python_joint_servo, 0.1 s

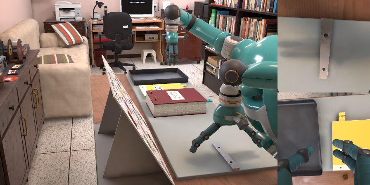R joints 119 101 -62 122 117 -103 -31, 392 -311 139, 0 0 -100, 10 99 0, 36, tips 0 -27 145, 12 26 147, -12 26 147. L joints 114 95 -79 107 -76 89 32, 481 358 36, -2 0 -100, 99 -10 -2, 126, tips 0 101 126, 12 -101 130, -12 -101 130. Torso joints 358. Base. Camera 932 1011 488, -26 -90 -34, -96 27 0
right.servo_j([2.083, 1.758, -1.085, 2.124, 2.036, -1.795, -0.539])
right.gripper.move(0.036)
right.move_thumb(0.000, -0.027, 0.145)
right.move_index(0.012, 0.026, 0.147)
right.move_middle(-0.012, 0.026, 0.147)
left.servo_j([1.988, 1.658, -1.378, 1.860, -1.323, 1.557, 0.554])
left.gripper.move(0.126)
left.move_thumb(0.000, 0.101, 0.126)
left.move_index(0.012, -0.101, 0.130)
left.move_middle(-0.012, -0.101, 0.130)
torso.move(0.358)
base.move(0.000, 0.000, 0.000)

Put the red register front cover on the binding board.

right.gripper.move(0.035)
right.move_index(0.012, 0.025, 0.147)
right.move_middle(-0.012, 0.027, 0.147)
left.servo_j([1.989, 1.658, -1.376, 1.859, -1.321, 1.560, 0.554])
left.move_thumb(0.000, 0.097, 0.130)
left.move_index(0.012, -0.097, 0.133)
left.move_middle(-0.012, -0.097, 0.133)
